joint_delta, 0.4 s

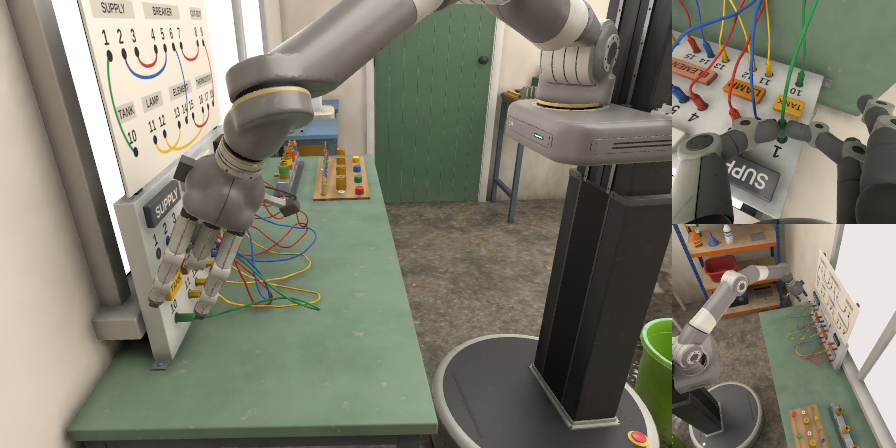R joints -37 63 -4 54 -55 64 -54, 798 328 183, 50 -32 -81, 6 94 -34, 5, tips 0 -17 159, 30 94 177, 0 12 162, -30 94 176. Torso joints 820. Camera 623 925 479, -5 -91 -41, -100 8 -4

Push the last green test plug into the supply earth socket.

R505515500480500498494495t500511493i500500500m500481488r500500500
